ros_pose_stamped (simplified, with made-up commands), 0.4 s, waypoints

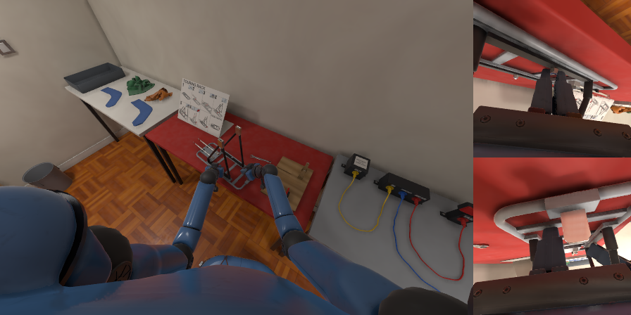R 615 59 24, 38 59 -71, -84 55 0, 0. L 613 208 36, 75 4 -66, -5 100 0, 9. Base. Camera 102 13 805, 61 10 -78, 17 -99 0
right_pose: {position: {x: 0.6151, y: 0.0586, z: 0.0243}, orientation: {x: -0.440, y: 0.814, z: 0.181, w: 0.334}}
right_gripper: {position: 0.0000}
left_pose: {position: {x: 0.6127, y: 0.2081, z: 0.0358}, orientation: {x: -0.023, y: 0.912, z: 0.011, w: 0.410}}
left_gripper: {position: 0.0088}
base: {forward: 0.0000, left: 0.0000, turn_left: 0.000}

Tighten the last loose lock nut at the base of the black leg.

right_pose: {position: {x: 0.6150, y: 0.0593, z: 0.0171}, orientation: {x: -0.440, y: 0.815, z: 0.181, w: 0.329}}
right_gripper: {position: 0.0004}
left_pose: {position: {x: 0.6135, y: 0.2082, z: 0.0336}, orientation: {x: 0.096, y: 0.909, z: -0.044, w: 0.403}}
left_gripper: {position: 0.0000}
